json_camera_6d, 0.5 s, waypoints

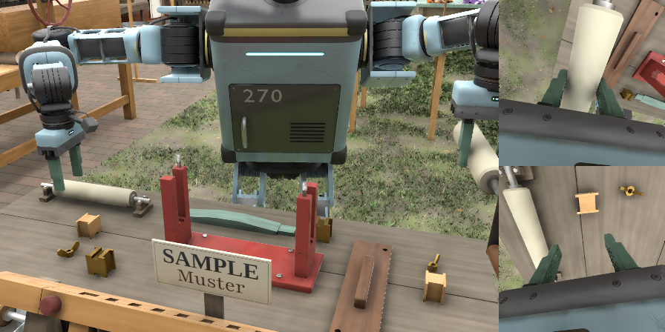R -397 26 1105, 2 92 39, -20 39 -90, 66. L 368 -10 798, 0 92 40, -98 -8 18, 44. Base. Camera 581, -1 -92 -39
{"right": {"position": [-0.397, 0.026, 1.105], "rotation": [0.980, 0.061, -0.188, -0.197, 0.389, -0.900], "gripper": 0.066}, "left": {"position": [0.368, -0.010, 0.798], "rotation": [-0.195, 0.395, -0.898, -0.981, -0.077, 0.180], "gripper": 0.044}, "base": [0.000, 0.000, 0.000]}

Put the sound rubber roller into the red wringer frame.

{"right": {"position": [-0.397, 0.026, 1.106], "rotation": [0.980, 0.061, -0.188, -0.197, 0.389, -0.900], "gripper": 0.066}, "left": {"position": [0.368, -0.013, 0.798], "rotation": [-0.195, 0.396, -0.897, -0.981, -0.076, 0.180], "gripper": 0.034}, "base": [-0.047, 0.037, -0.109]}
